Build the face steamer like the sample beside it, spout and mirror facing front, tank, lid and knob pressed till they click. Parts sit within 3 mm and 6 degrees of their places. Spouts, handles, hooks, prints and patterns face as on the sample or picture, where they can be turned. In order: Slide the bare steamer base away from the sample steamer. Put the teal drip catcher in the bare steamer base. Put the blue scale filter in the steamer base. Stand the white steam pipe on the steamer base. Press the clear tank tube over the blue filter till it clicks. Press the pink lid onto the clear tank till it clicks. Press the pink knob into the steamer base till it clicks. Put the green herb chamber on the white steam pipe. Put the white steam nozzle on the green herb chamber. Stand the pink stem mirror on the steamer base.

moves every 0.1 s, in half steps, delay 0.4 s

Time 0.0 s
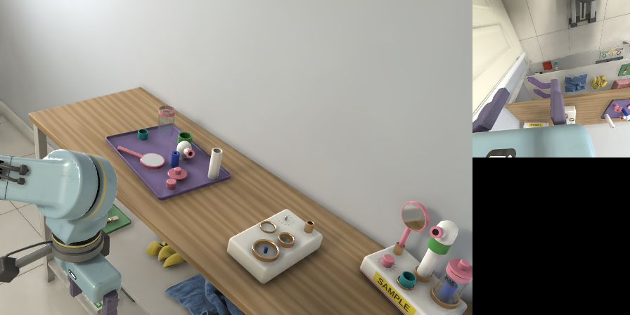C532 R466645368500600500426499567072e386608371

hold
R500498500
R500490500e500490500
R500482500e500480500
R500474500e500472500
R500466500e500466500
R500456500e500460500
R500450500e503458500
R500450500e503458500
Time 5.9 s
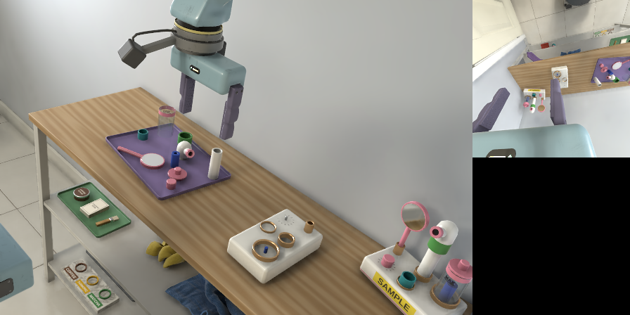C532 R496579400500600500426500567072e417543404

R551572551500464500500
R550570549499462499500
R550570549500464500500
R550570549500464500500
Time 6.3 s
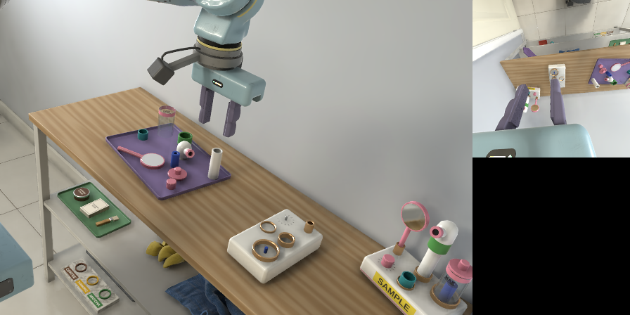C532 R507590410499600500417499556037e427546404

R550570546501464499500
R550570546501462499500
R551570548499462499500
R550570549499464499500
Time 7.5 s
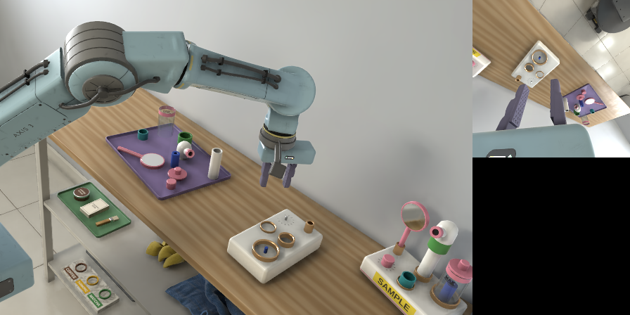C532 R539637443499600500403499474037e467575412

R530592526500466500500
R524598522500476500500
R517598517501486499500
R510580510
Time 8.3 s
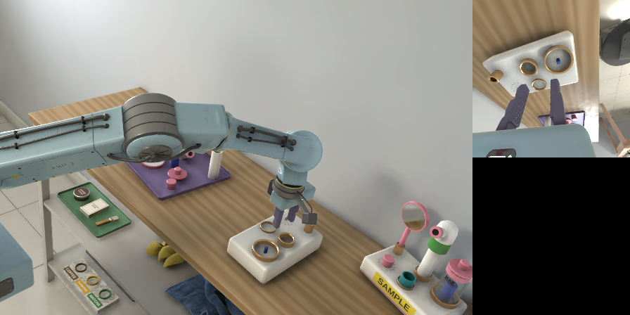C532 R553676456500600500424500435037e483604421

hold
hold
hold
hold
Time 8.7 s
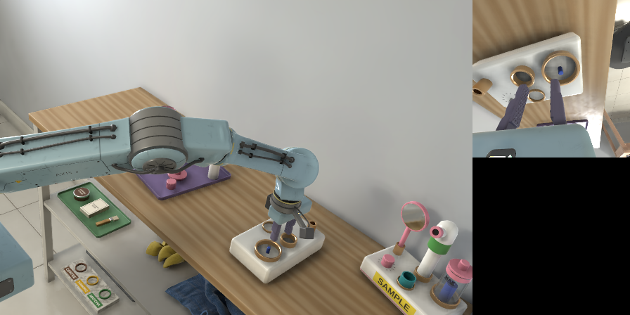C532 R553682456500600500424500435037e484607421

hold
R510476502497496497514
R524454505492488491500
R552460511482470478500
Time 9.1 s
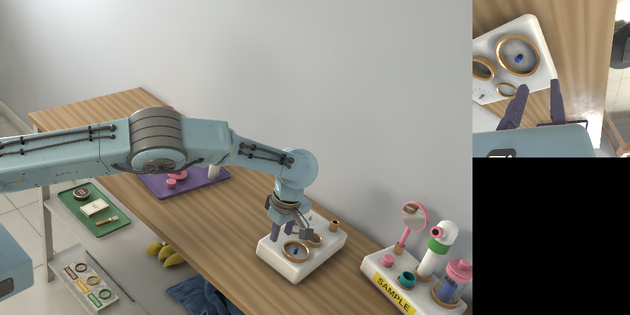C532 R553682456500600500424500435037e484606421

R579480513474454470500
R590502516474450464500
R584516516478452463500
R561526511485466473500
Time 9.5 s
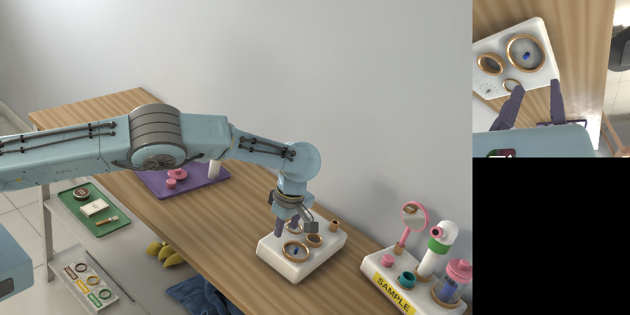C532 R556677456503600497427500432050e483605423

R535532508492482486500
R516528502
R504518502
hold
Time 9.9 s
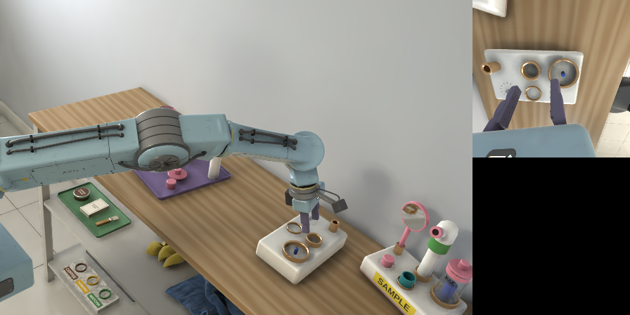C532 R573677459531594486455501411051e484615434

R500502500
hold
hold
hold
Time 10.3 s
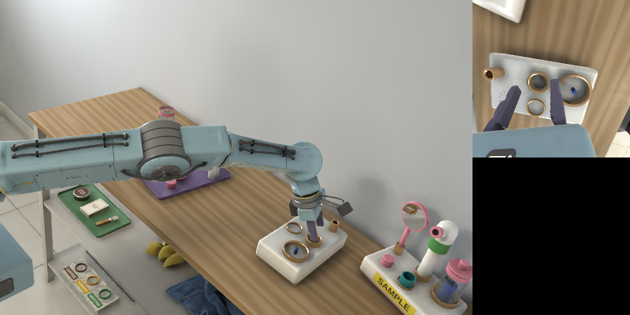C532 R578682460538591485462501408051e485621436

R501514504
R503526509
R501534507
R501530501
R501522501
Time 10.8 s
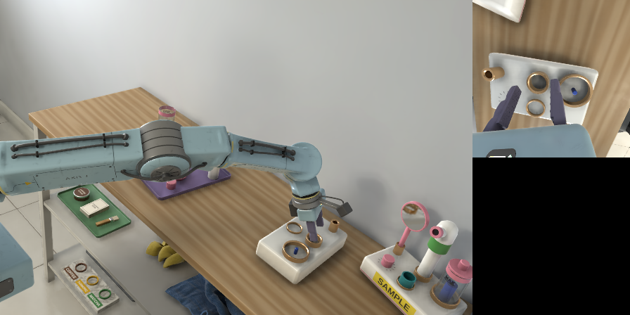C532 R578683460538591485462501408051e485622436

R501512504
R500504503
hold
R500502500500500500479
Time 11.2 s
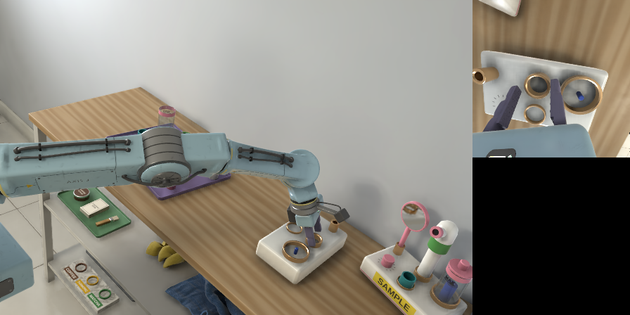C532 R578689461538591485462501408051e486627438

R500500500
hold
hold
hold
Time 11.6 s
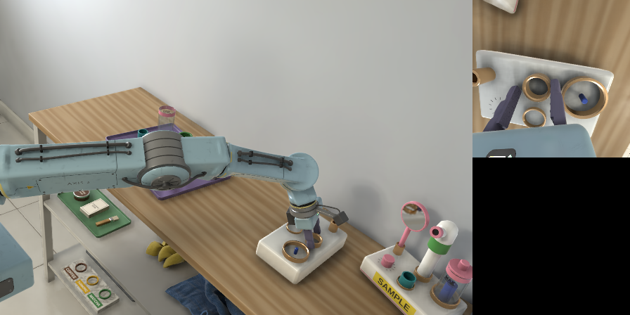C532 R579690462538591485462501408051e486627438

hold
hold
R496500498
R489500497e502478482
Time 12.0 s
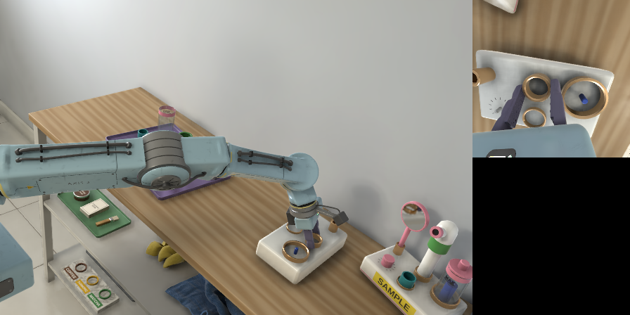C532 R579690462538591485462501408042e486628438

R480500494
R473500492
R468500489
R461500488
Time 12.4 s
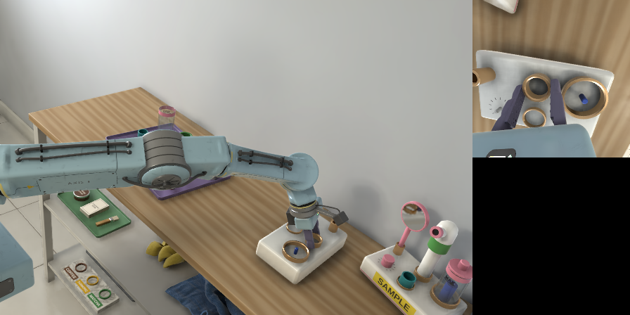C532 R578690462538591485461501408042e486626437

R458500488
R456502486
R456502486
R454502486
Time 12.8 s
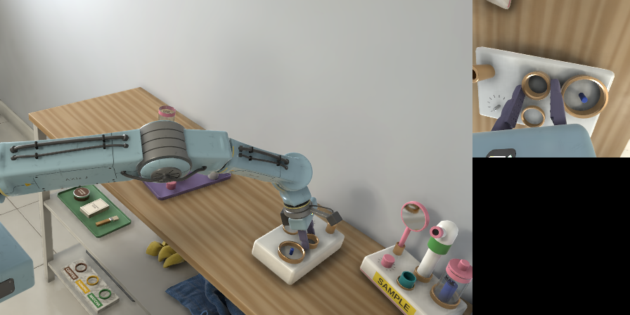C532 R573690461539591485462501408042e485617432

R455502488
R454502486
R454502483
R455502482
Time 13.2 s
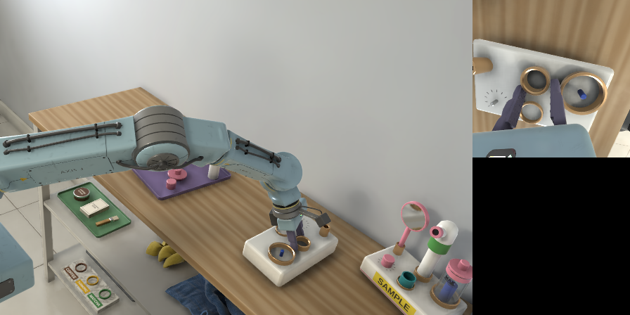C532 R567690459538591485461501408041e484610429

R462502478
R467504479500502503500
R503498500500500500500
hold
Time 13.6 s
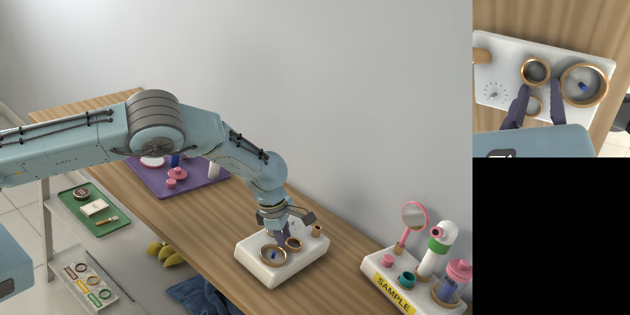C532 R559690458539591486463502407030e481602427

hold
hold
hold
R501474499500502503507
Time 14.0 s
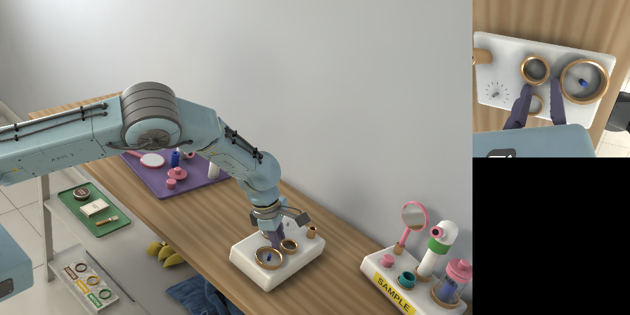C532 R557690457539591486462502407030e480599426

R503450497503508506500
R507444493511524517500
R510460493519540534500
R516480493523542536500
R520496495522536529500
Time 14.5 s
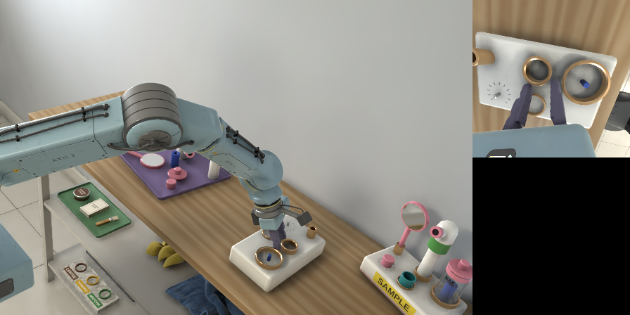C532 R557686457538591486461502408033e479597425

R520506492519532523500
R514520495515522516500
R506528497508512509500
R503522500504506504500
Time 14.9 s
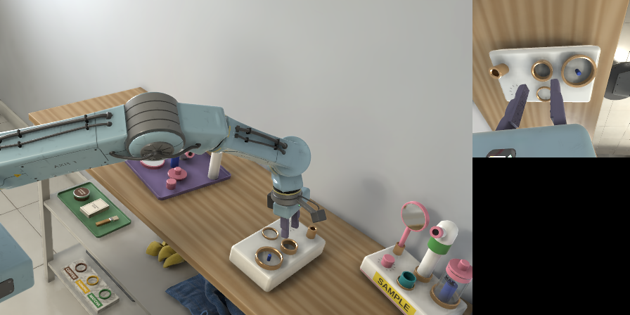C532 R560678455513599492437502422037e483608425

R503514500
hold
hold
hold
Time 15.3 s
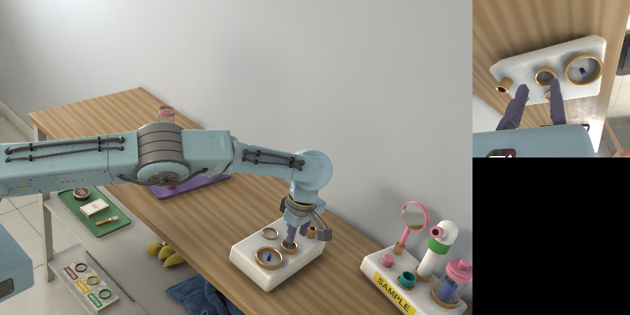C532 R563682454502600501427502432037e486617426

hold
hold
hold
hold
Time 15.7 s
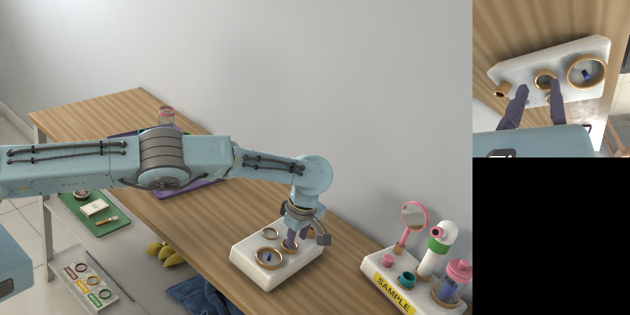C532 R563684454502600501426502433037e486619426

R499500501
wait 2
R480502491
R461508482500502503500
R461518479
R473534489500502503500
R489530497
